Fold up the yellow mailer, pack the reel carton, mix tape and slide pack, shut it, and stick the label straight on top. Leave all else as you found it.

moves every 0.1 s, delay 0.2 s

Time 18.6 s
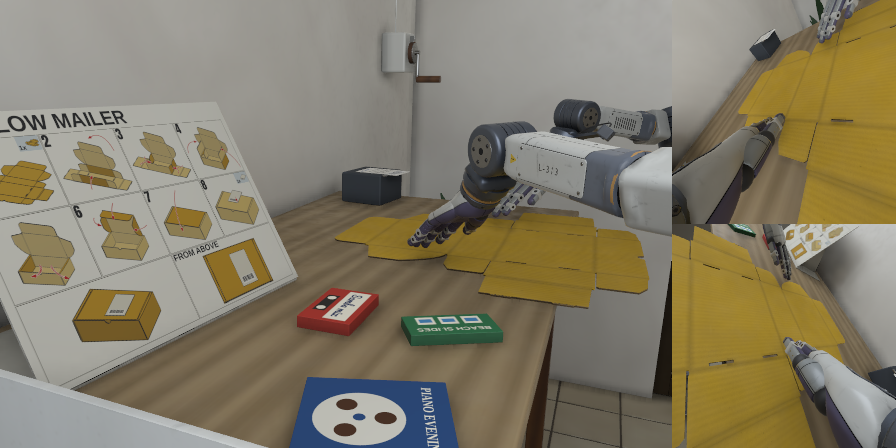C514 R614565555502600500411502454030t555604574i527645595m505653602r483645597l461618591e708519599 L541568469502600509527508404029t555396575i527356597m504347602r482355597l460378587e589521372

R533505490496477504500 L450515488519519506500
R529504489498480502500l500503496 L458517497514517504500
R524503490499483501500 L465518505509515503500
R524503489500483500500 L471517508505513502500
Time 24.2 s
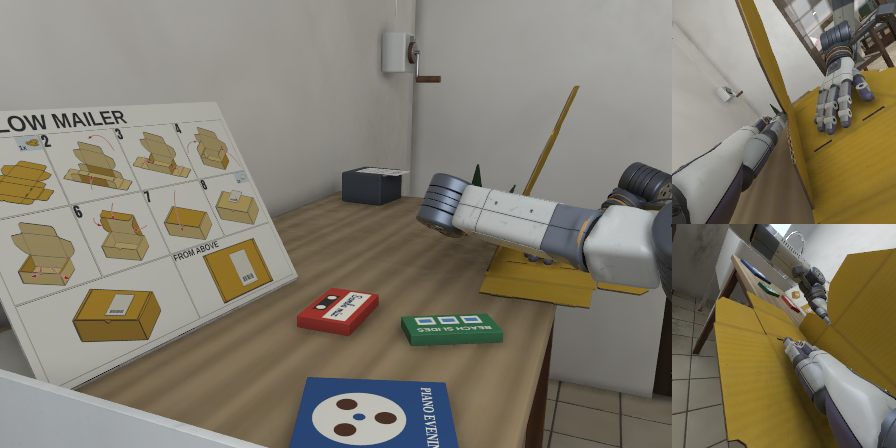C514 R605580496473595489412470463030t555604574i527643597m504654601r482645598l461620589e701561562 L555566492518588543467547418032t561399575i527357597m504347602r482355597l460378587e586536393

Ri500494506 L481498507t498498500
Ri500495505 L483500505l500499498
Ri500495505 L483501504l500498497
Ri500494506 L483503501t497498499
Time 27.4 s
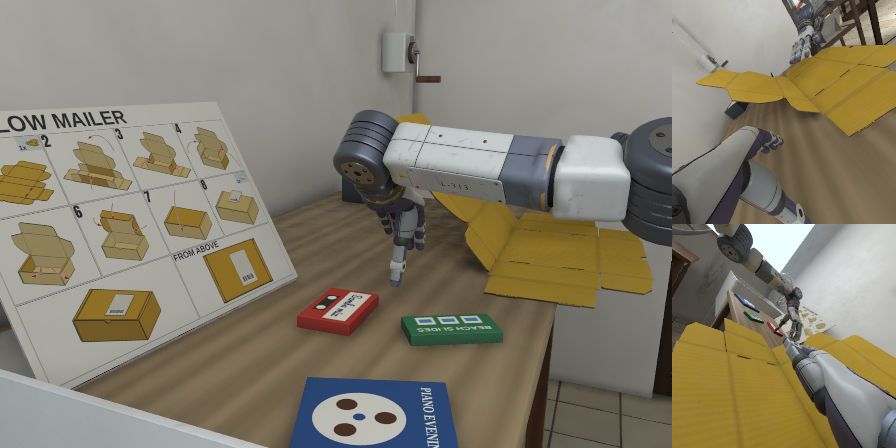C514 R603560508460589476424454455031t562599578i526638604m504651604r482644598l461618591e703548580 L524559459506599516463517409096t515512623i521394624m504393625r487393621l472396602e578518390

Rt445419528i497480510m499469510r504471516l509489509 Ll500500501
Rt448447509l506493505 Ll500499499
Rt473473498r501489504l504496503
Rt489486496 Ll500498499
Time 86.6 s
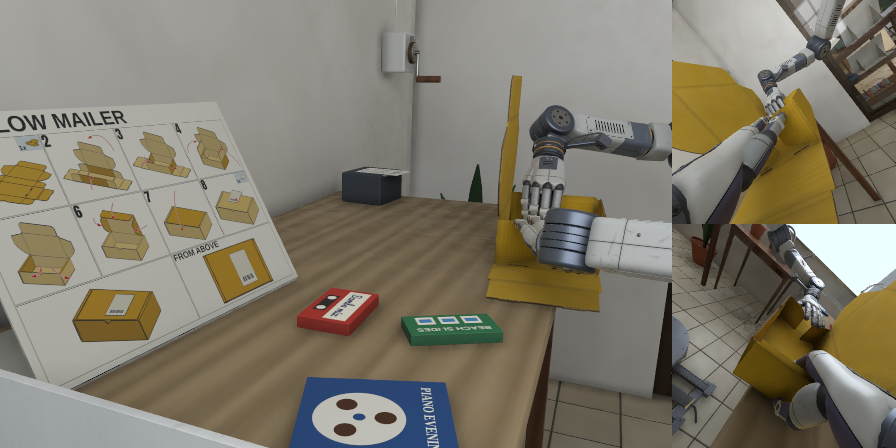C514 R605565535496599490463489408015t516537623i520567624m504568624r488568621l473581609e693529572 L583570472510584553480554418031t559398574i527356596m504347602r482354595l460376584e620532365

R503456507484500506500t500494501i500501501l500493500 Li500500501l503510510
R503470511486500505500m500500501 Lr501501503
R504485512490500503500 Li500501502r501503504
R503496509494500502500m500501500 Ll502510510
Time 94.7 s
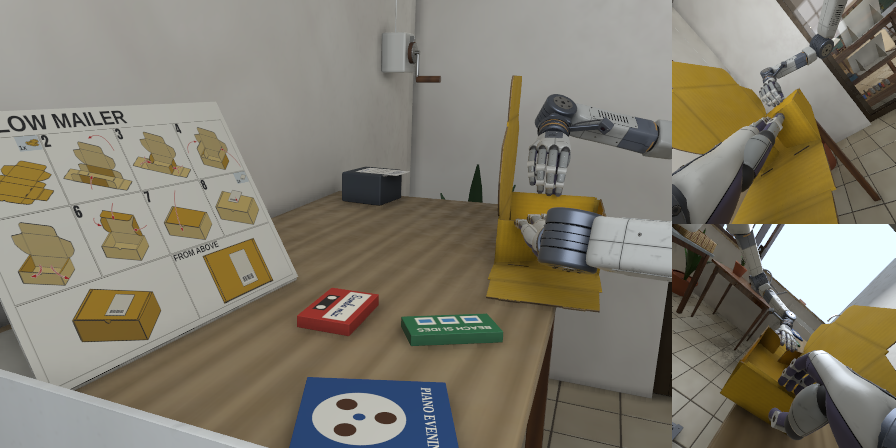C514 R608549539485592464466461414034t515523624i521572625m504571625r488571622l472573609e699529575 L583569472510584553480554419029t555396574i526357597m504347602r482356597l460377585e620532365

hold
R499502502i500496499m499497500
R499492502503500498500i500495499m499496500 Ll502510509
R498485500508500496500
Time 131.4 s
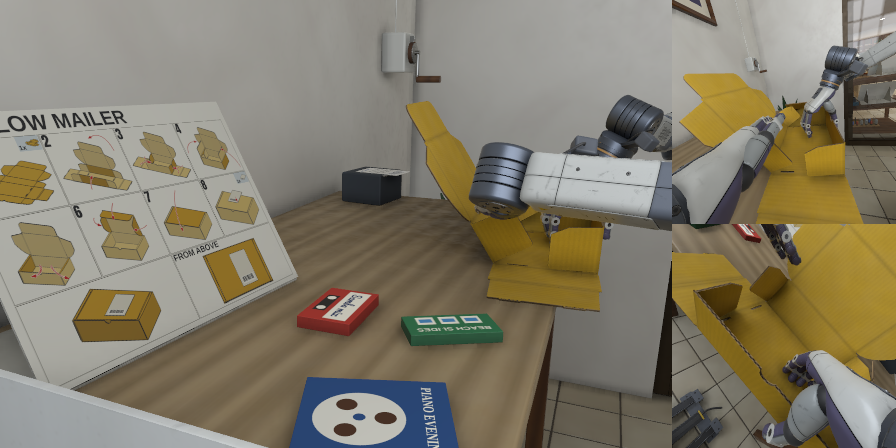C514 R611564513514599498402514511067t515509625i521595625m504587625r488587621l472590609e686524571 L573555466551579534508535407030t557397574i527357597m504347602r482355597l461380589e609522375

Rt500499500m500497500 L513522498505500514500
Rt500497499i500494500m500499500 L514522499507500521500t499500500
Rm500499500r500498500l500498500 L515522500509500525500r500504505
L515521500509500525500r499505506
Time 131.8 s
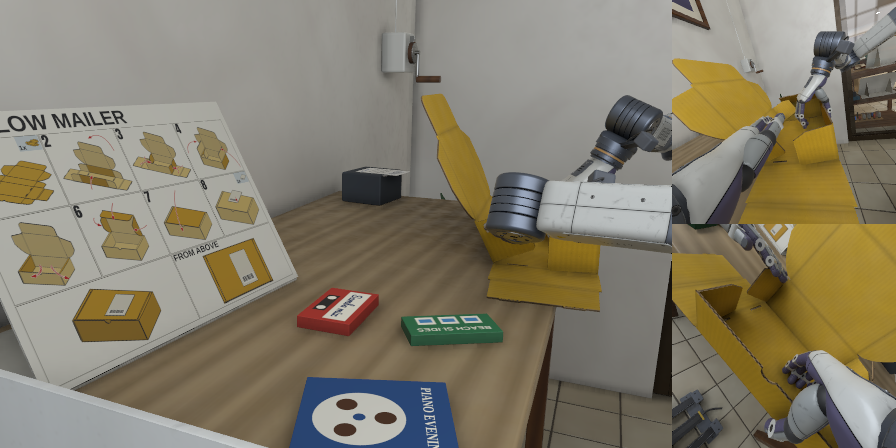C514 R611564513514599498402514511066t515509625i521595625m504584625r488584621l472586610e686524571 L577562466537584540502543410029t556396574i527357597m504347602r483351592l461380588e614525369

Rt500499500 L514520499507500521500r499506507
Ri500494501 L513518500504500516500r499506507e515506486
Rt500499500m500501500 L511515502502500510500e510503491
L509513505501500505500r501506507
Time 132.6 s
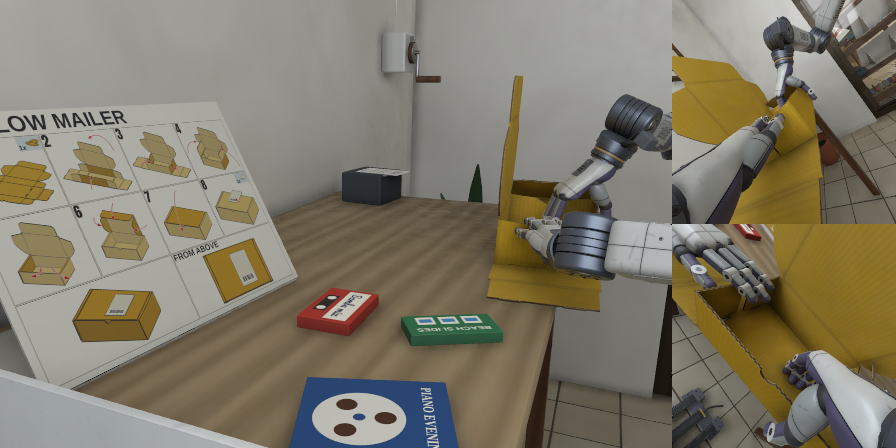C514 R612558513516599498402516511066t515506624i521591625m504585625r488583622l472584610e685522571 L583570468507584553487554417030t555396574i526355594m504347602r480351592l461379588e623531360

R500449500i500501500r500508500 Li501503504r505509510
R500473499 Lr505507509
Rl499503499 Lr505508509
Li502503503r505508510
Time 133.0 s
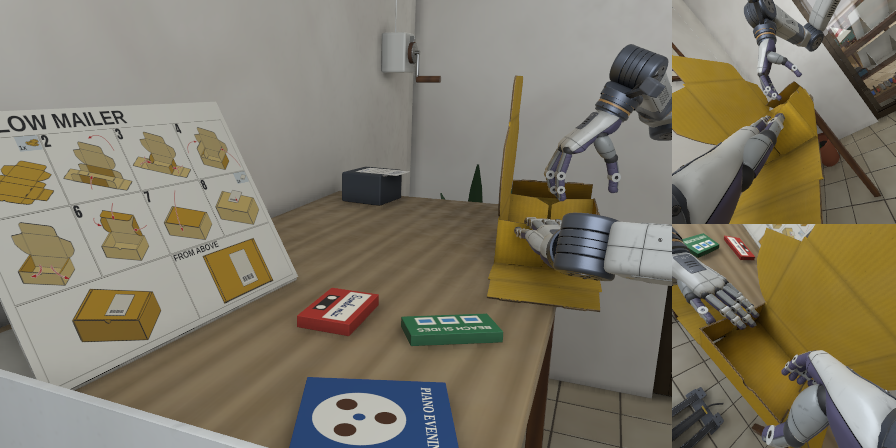C514 R612541513517599498402517511075t515502624i521592626m504592625r488593622l473592608e680513572 L583570468508584553487554417031t555396574i526354594m504347602r481353594l461379588e623531360

Lr505509511
Li502503504r505509511
Li502504504r505512513
R499498504500496503500t500503500i500499500m500499500r500498500l500498501 Lr505511512
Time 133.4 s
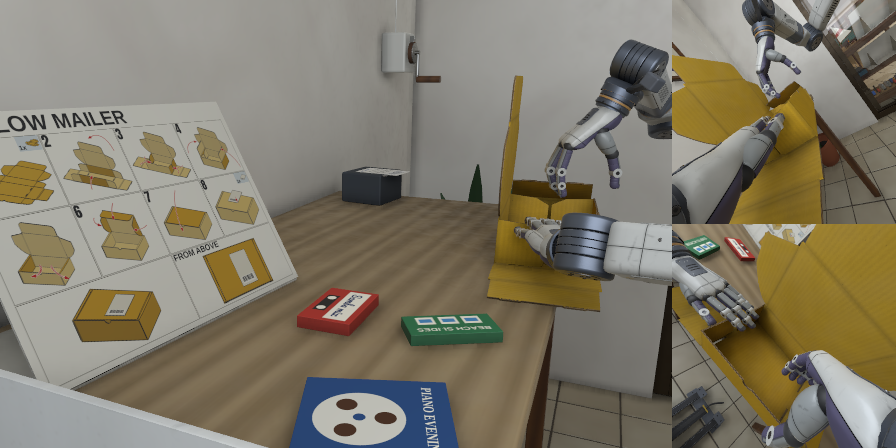C514 R612541513517598498402517511076t515501624i521592626m504592625r488593622l472594607e680513572 L583570468507584553487554417030t555396574i527355595m504347602r482352593l461379588e623531360

R497491512498486509500t501508501i500497500m500498500 Lr502511511
R497485520497477515500t500503500i500499500m500499500 Li502503504r501511511
R497482525496472518500t500499500i500499500m500499500 Li502504505r500510511
R499483525495471518500 Li502504504
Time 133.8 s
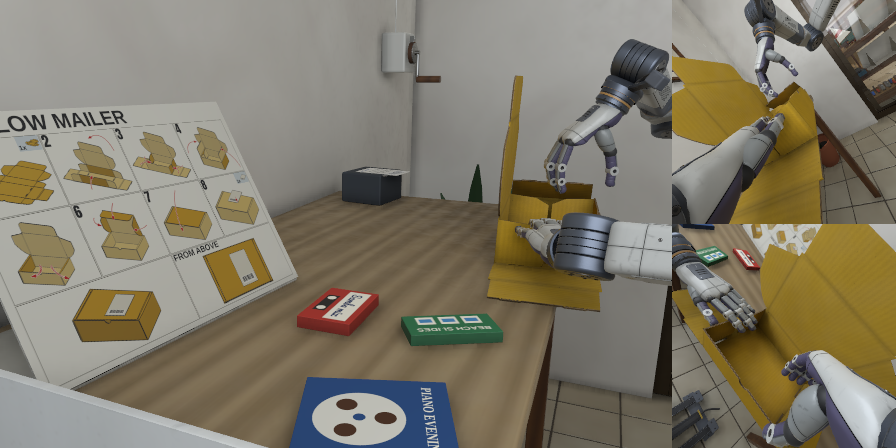C514 R611537518504600498401504489070t515506625i521590626m504591625r488591622l472592608e687512577 L583570468508584553487554417030t555396574i526356596m504347602r487356598l461379588e623531360

R498485526494471517500 Li502503504r499510510
R498489527492471517500 Li503502503r498509509
R497493530490471516500
R497498532487472515500 Li503503503r497509508
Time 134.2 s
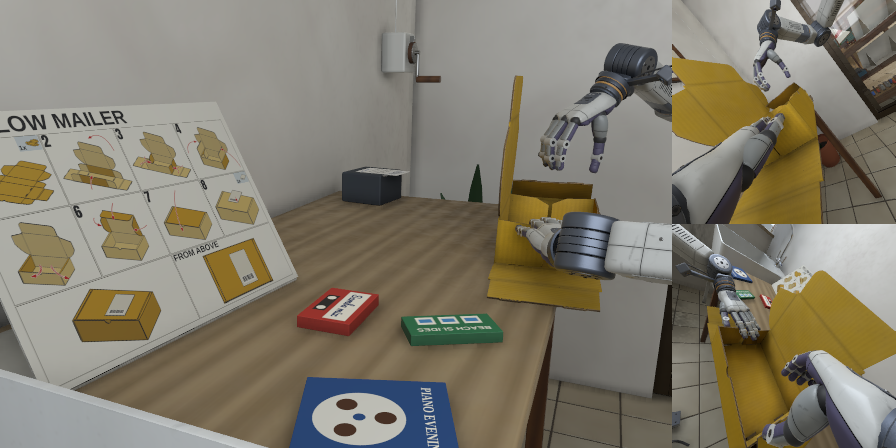C514 R610532526486598490412483457072t515504624i521590625m504590625r488591622l472592608e705512585 L583570468507584554487554417030t555396574i526355596m504347602r486356599l461379588e623531360

R495502533486473514500 Lr496509508
R495505533485473514500 Lr496508508
R495506534484472514500 Li503505505r496508508
R496510533483473513500 Lr496508508l500501500
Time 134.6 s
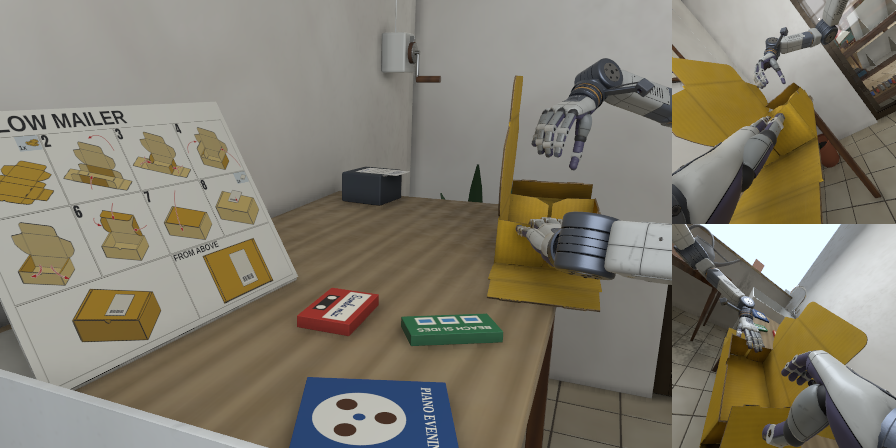C514 R609531539474589462443454432072t515504624i521590625m504590625r488591622l472592608e711518584 L584570468508584553486554417030t555396574i526355595m504347602r484356598l461379588e623531360

R497518531483476513500 Lr496508508
R498530524483482512500 Li503505505
R500546515481490510500 Li503505505l499496495
R499550504483496507500 Li503505506r496507507
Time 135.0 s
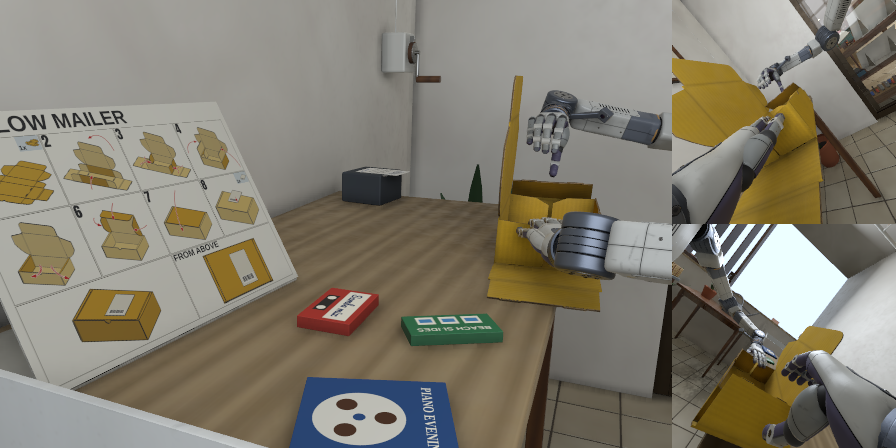C514 R609537549474574438471433432072t515504624i521590625m504590625r488591622l472592608e702527577 L584570468508584553486554417029t555396574i526357597m504347602r483356598l461382591e623531360

R496535491 Li503505506
R492514481499499500500e495506493 Li504505506r495507507
R491502476504499498500 Li504504505
R491499476508500497500
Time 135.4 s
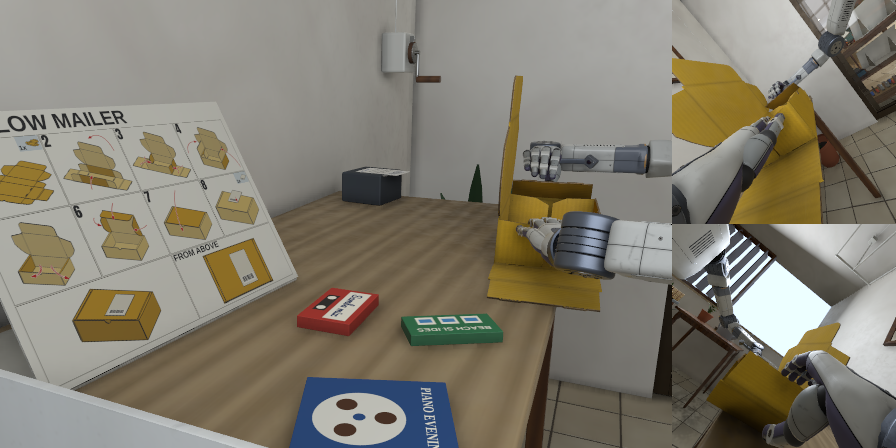C514 R607550546472562427478422442072t515504624i521590625m504590625r488591622l472592608e698535570 L584570468508584554486554417030t555396574i526356597m504347602r483356598l461380588e623531360

R490496475514500495500
R489497472521500492500 Li504505505r495506507
R488500469526500490500 Lr495506506
R489504472525500491500 Li504505505
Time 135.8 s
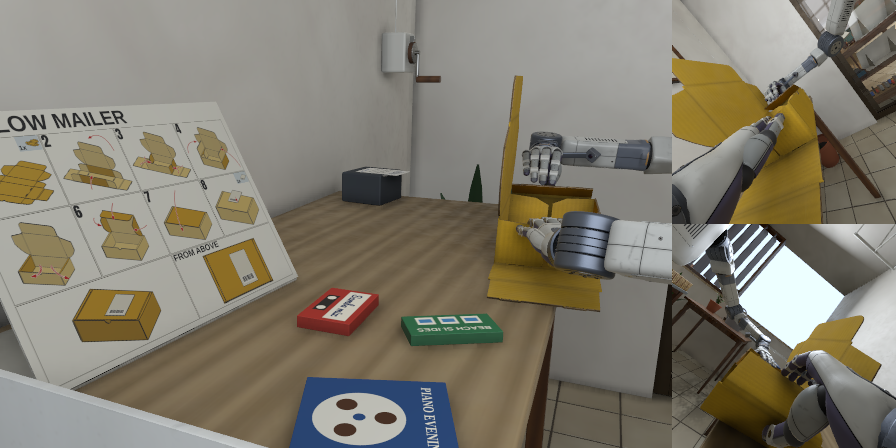C514 R604549538477576439473435429073t515503624i521590625m504590625r488591622l472592608e697532572 L584570468508584553486554417030t555396574i526355596m504347602r483355598l461379588e623531360

R493503484515500495500 Li504506506r495506506
Rt500503500 Lr496507507
Li504506506
Rt500504500 Li504505506
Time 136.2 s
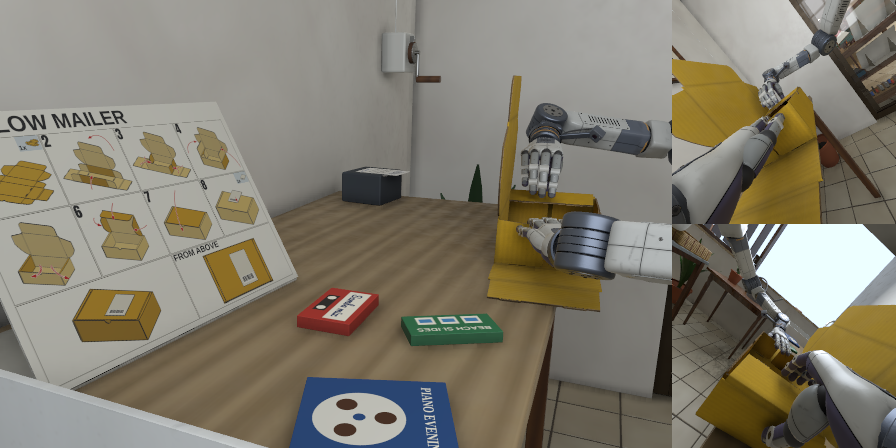C514 R602550531484589458468455416074t515501624i521590625m504590625r488591622l472592608e694527573 L584570468508584553486554417029t555396574i526357597m504347602r482355597l461379588e623531360

R498501500
Ri500497500m500496500r500497500l500497501
R499506499505500498500t500502500i500495500m500495500r500495500l500495501e499494503 Lr497507507
R500512499511500496500m500495500r500495500l500495501
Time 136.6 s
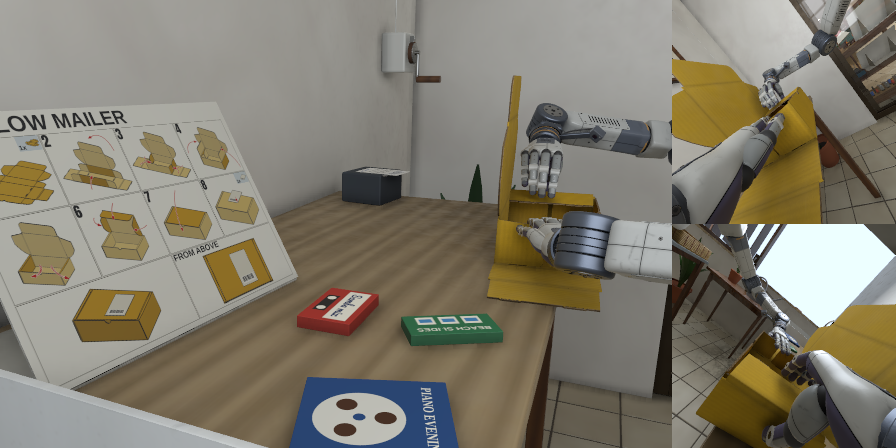C514 R602550531484589458468455417072t515502624i521589625m504589625r488590622l472591608e694527573 L584570468508584553486554417030t555396574i527356596m504347602r482355597l461379588e623531360

R500514499514500495500i500495500m500495500r500495500l500495500
R500514499513500495500i500495500m500501500r500495500l500496500
R499511500511500496500i500495500m500502500r500495500l500496500
R500511502510500496500t500505501i500499500m500499500r500495500l500497500
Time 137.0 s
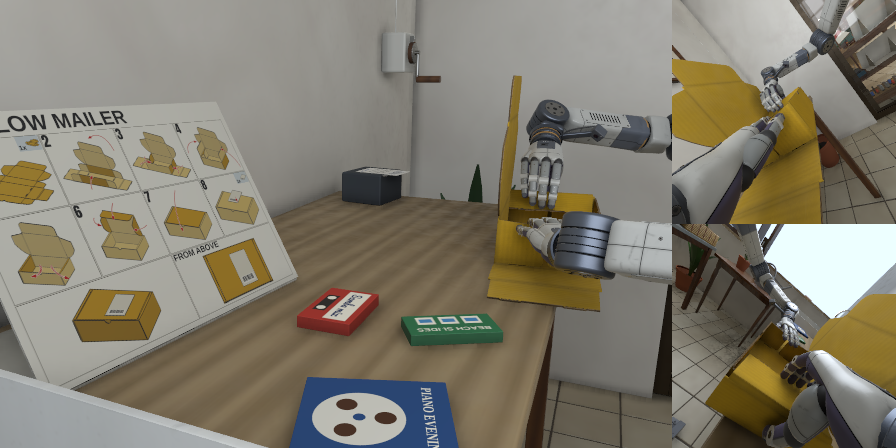C514 R602554531489595472466470411065t515503624i521583625m504584625r488583622l473584609e692524574 L584570468508584553486554417030t555396574i527356596m504347602r482356598l461379588e623531360

R500510503509500497500t500510501i500497500m500496500 Li504506507
R500511503508500497500r500499500 Lr497506506
R500511503508500496500l500499500
R500510504508500496500t500503500i500495500m500496500r500499500l500498500 Li505506506
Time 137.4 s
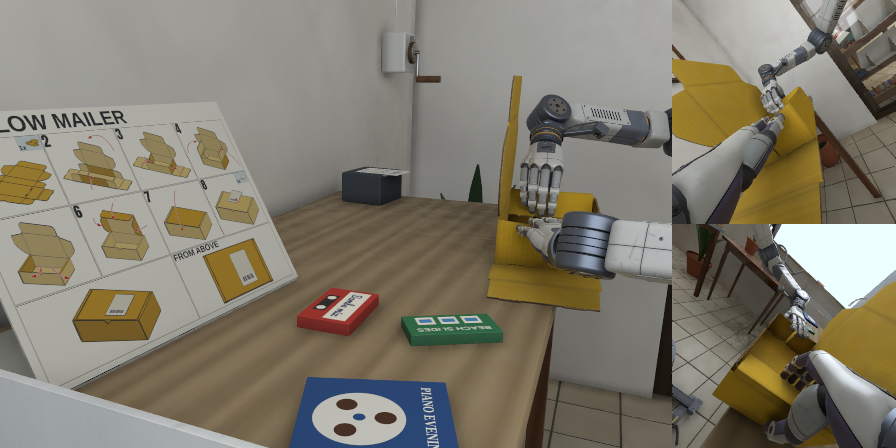C514 R602557532493598484465483408057t515512625i521583625m504584625r488580622l473581609e690522575 L584570468508584554486554417030t555396574i526355596m504347602r482356598l461379588e623531360

R500513505507500496500
R501515506i500494500
R501517507r500499500 Li505507506l500501500
R502518508
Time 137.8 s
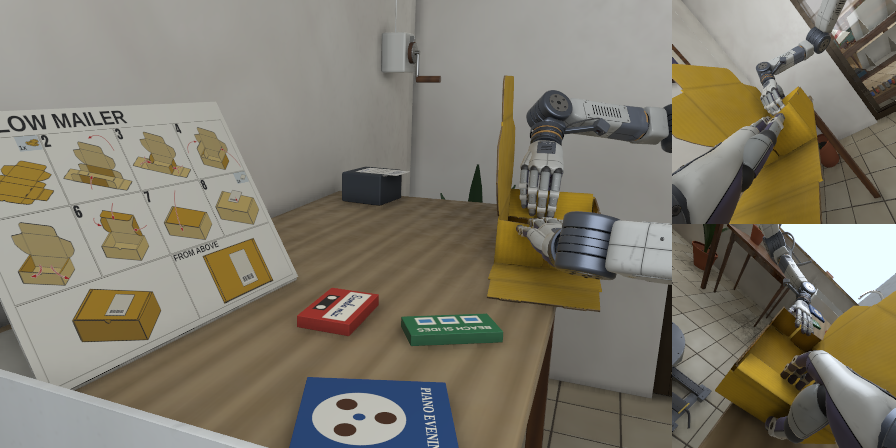C514 R602557532494599489465488407056t515513625i521584625m504585625r488581621l473579609e689520574 L584570467508584553487554417029t555396574i526357597m504347602r482356598l461379588e623531360

R502519509i500494500r500499500 Li505506506r497505506
R502520509r500499500 Li505507507l499496495
R502520510r500499500 Li505506507
R503521510 Lr497506506
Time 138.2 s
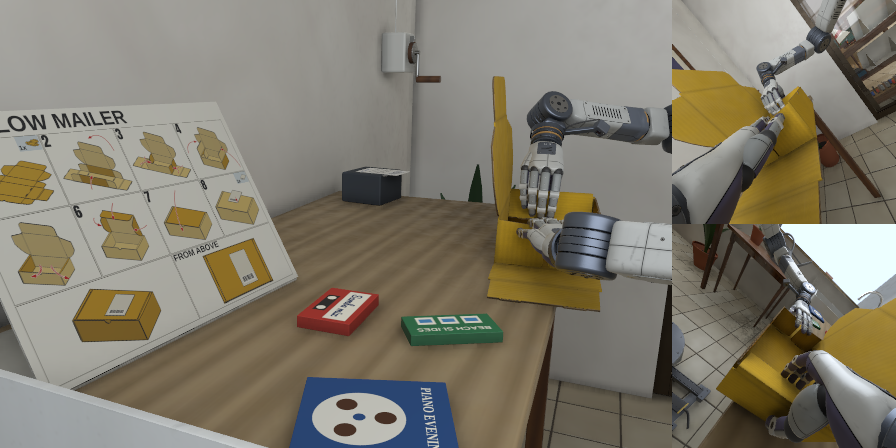C514 R602557532494599488466487407057t515514625i521586625m504586625r488583621l473579609e689521575 L584570467508584553487554417029t555396574i526358598m504347602r482354597l461381590e623531360

R503521510r500499501 Li505505506r497505506
Li505505505
R502520509r500499500
Rr500499500 Li506505505r497509509
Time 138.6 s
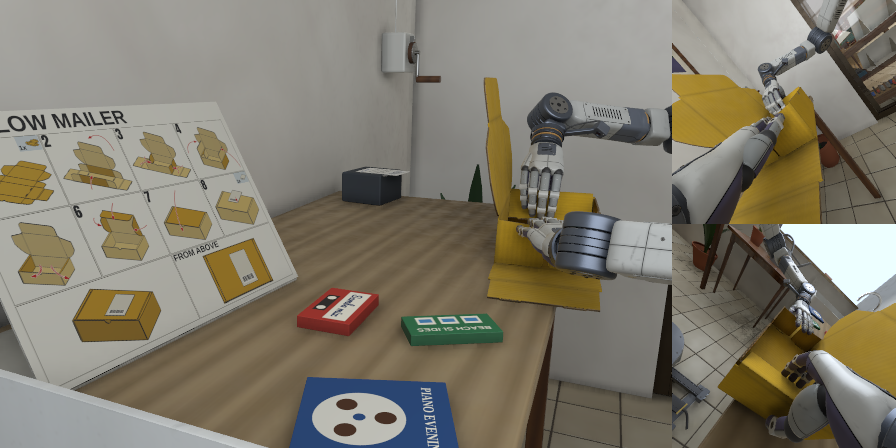C514 R603558533493599488466486407059t515514625i521588625m504588625r487585621l473579609e690521575 L584569467508584554487554417029t555396574i526357597m504347602r482354596l461380588e623531360

R497503502500500500500 L498502502500500500500
hold
R498504503 Li504504504r497505504
Rt500502499i500494500m500496499r500499500 Li502502502r497503503
Lr497502501
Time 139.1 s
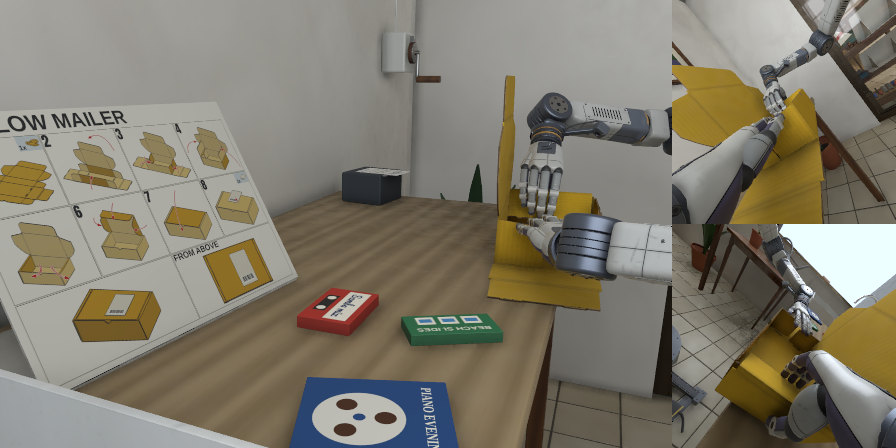C514 R602557533492599486466484407056t515513625i521585625m504585625r487584621l473579609e690522575 L584569468508583555487556418028t555396574i530359599m504347602r482359602l461379588e624532360

L499505501i501501501r498501501
R502513507503501496500m500496500r500499500 L500509501496500499500r498500500
R505524511506501494500t501502500 L502514501493501499500i500501501
R505527514506501494500 L502515500493501499500i499502502r498500500
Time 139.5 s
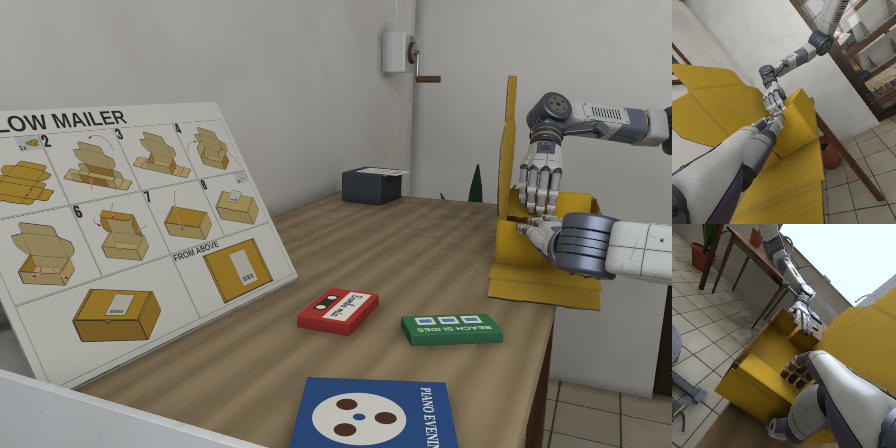C514 R602557533492599487466485407056t515513624i521585625m504585625r488583621l473579609e690521575 L583569468508583555487555418029t555396574i530358598m504347602r482358601l461379588e623531360

R504525514r500499500 Li499503504
R502524513502500496500r500499500 Li501504505
R502523511 L500512502
Rr500498501 Li503506508r499505506
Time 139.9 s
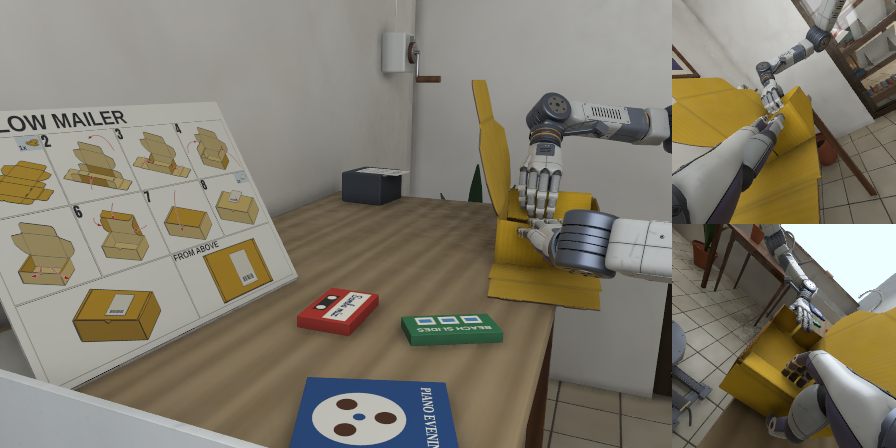C514 R603558534494599488465487407059t516515624i521589624m504590625r487587621l473579609e690521574 L584570467509585552487553416031t555396574i526353592m504347602r481353594l461379588e623531361

Rr500498501 Li503507508
R497503503500500500500r500499501 L497502503500500500500r499506507
Rr500499500 Li504508509
Rm500491500 L498504502i503508508r499506507
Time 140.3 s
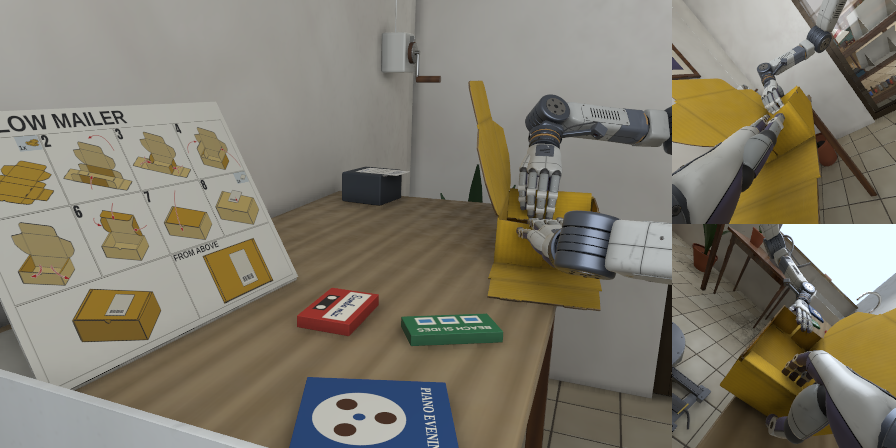C514 R603558535494599487466486407060t516515624i521590624m504590625r487587621l473579609e690522574 L584570467509585552487553416031t555396574i525354593m504347602r482353594l460379588e623531361

Rm500496500r500499500 L500505500497500500500
R500507502502500498500 Li501505506
Ri500494500 Li501503503
R502514505503501497500r500499500 L501509501497501500500i501502503
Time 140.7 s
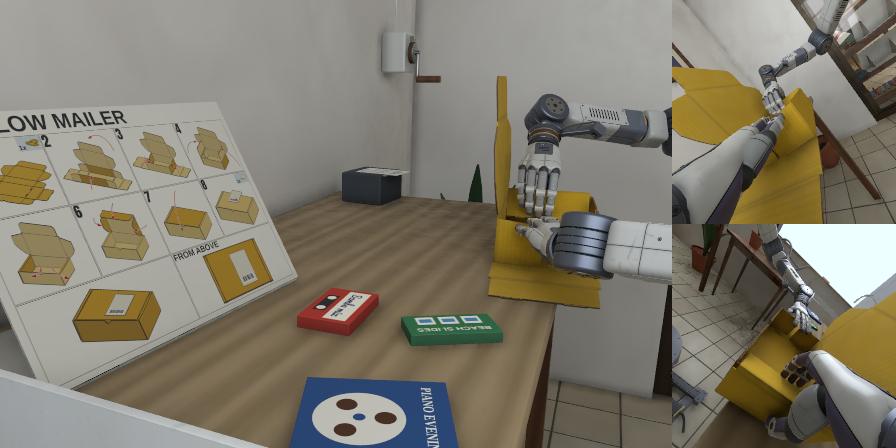C514 R602557535493599486466484407056t516514624i521585625m504585625r487586622l473579609e690522574 L584569468509584553487554417028t555396574i528360600m504347602r482356598l460379588e623531360

R504523508506501495500 L503514500495501500500i501502502r499504504
R505526509506501495500 L503515500494501500500
Rm500494500r500499500 Li503504504
Rt499500500i500492501 Ll500501500
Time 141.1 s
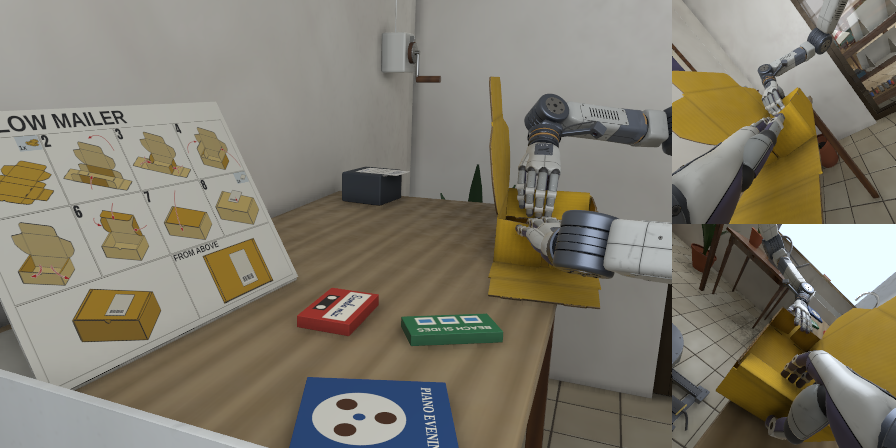C514 R602558535494599488465487407056t516515624i521586624m504586624r487585622l473579609e690521574 L584570467508585552487553416030t555396574i525356596m504347602r481354596l460379588e623531361

R503522507504500496500r500499500 Lr500506507
hold
Li505506507r500507508l499496495
R497503502500500500500 L498502502500500500500r501508509
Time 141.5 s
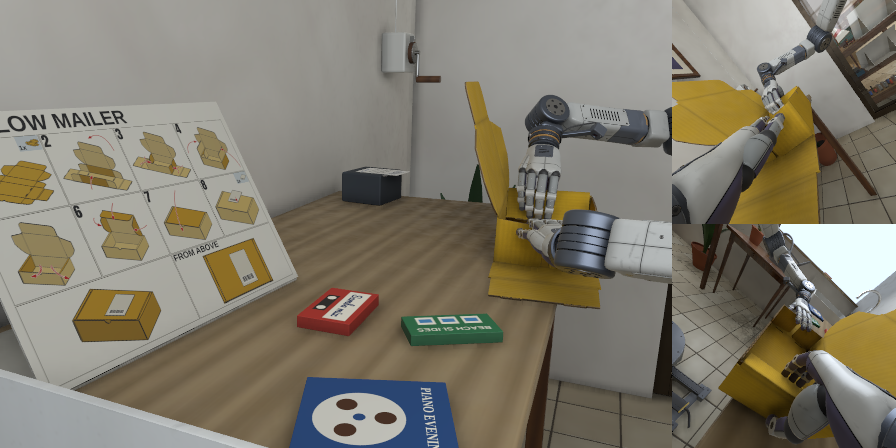C514 R603559535494599488465486407057t515515624i521587624m503587624r487586622l473579609e690522574 L584570467509585552487553416030t555396574i525355595m504347602r481353595l461382591e623531361

hold
R498505503501500499500 Li505506506r501507508
Rt500501500m500495500r500499500
Li502502503r499505505
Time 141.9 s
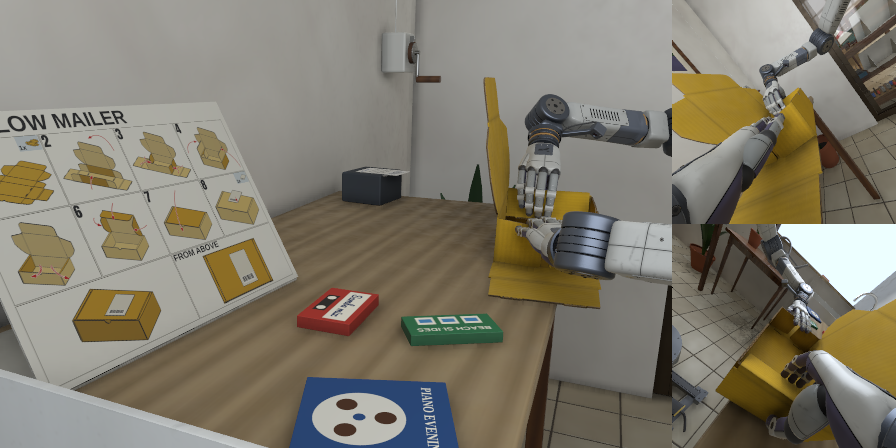C514 R602558535493599486465484408056t515514624i521585625m504585625r487585622l473579609e690522574 L584569468509584554488555417028t555396574i528359599m504347602r483356599l461380589e623532360

Li501501502
R502514506503501497500i500494500r500499500 L501510501496501500500i500502502
R504523508506501496500 L503516501494501500500i500502503r499503503
R505525509506501495500i500493500 L504517501r498502502
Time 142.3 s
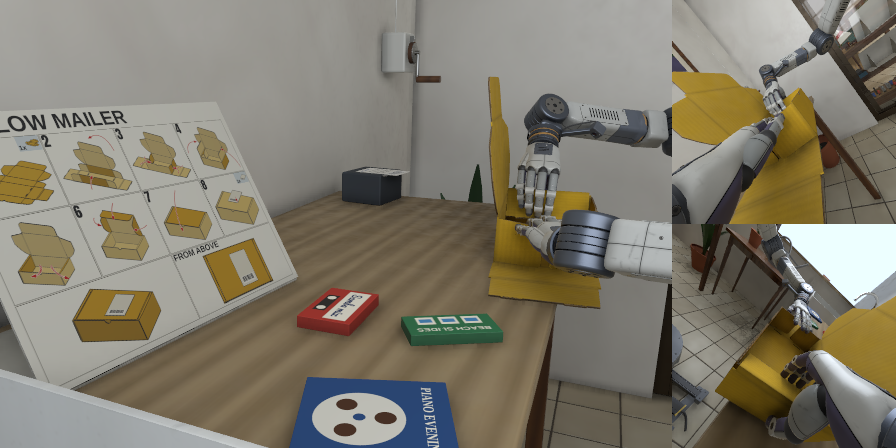C514 R602558535494599486465485407056t515514624i521585625m504585625r487584622l473579609e690522574 L583569468508584553487554417029t555396574i528357598m504347602r483358600l460380588e623531360

L503517501495501500500r498502502
R503522508 Li504503504
hold
Li505505506r500506507
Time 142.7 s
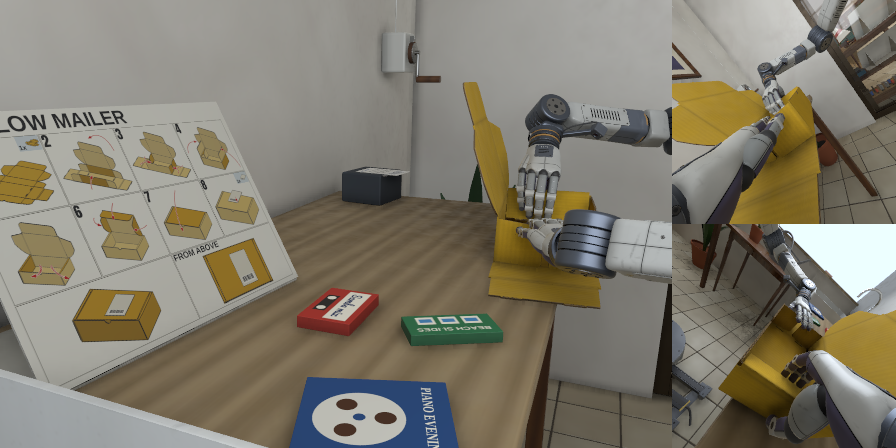C514 R602559536494599488464487407057t515515624i521586625m504586624r487585621l473579609e690522574 L584570467509585552487553416031t555396574i525353593m504347602r482354595l460379588e623531361

Li505507508
R498503502500500500500 L498502502500500500500r500507508
Li505508508
Li504508507r499507508
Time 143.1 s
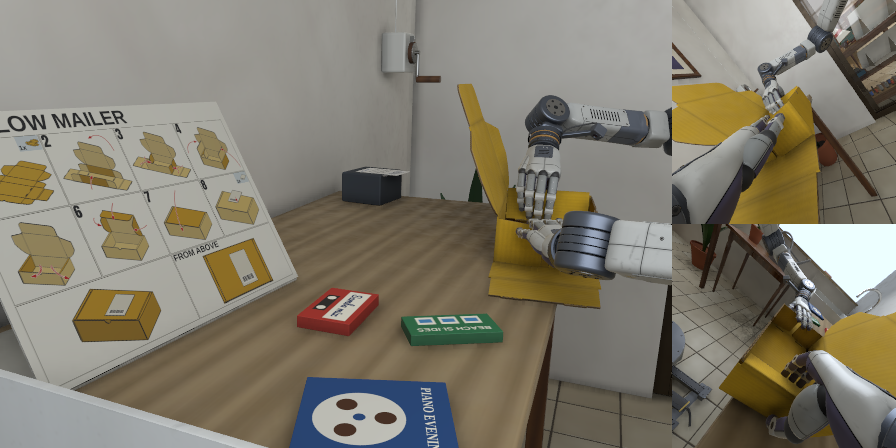C514 R602559535494599487464486408056t515515624i521586625m504586624r487585622l473579609e690522574 L584570467509584553488554417030t555396574i526355595m504347602r482354596l460379588e623532361

R500507503502500498500 Li502505505
Rr500499500 Li501502502
L499505501
R502513505503500497500 L500508501496501500500i500500501
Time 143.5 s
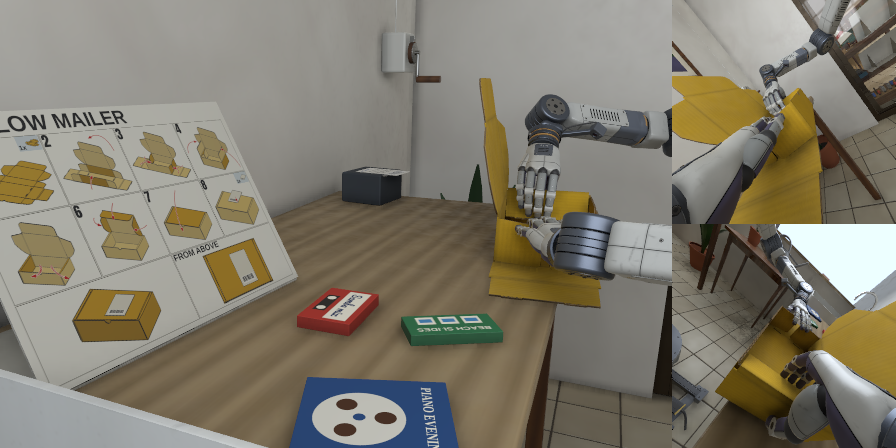C514 R602558535493599487465485408055t515514624i521584625m504584625r487584622l473579609e690522574 L584569468508584554487554417027t555396574i529361601m504347602r483356599l460379588e624532360

R504521507505500496500 L502513501494501500500i500499500
R504523507505500495500m500496500 L503514500494501500500r498504504
R504522507504500496500 Li501502502
L501513501
